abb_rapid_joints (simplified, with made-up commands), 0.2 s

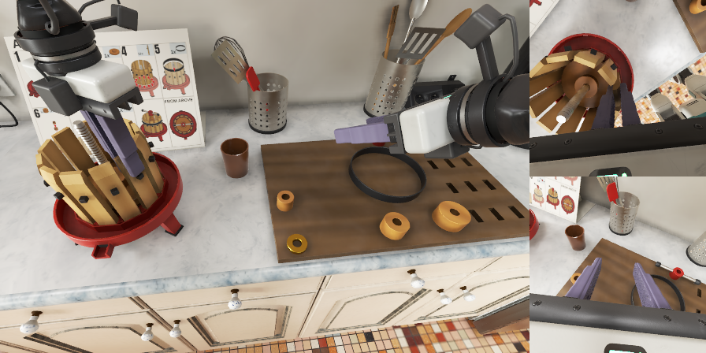R joints 42 38 -19 134 51 -94 26, 502 -157 204, 70 36 -62, 46 -89 0, 61. L joints 120 48 -107 104 -69 91 30, 440 226 175, 0 -1 -100, -40 -92 1, 11. Torso joints 385. Base. Head 1 46. Camera 150 1 456, 69 1 -72, 1 -100 0
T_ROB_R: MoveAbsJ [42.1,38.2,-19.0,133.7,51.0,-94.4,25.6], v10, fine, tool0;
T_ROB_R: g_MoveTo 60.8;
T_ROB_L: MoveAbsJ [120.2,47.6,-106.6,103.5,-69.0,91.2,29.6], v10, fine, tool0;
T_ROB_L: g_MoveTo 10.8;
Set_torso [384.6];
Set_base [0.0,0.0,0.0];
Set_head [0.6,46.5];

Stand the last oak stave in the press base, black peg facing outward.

T_ROB_L: g_MoveTo 26.8;
Set_head [0.5,46.3];
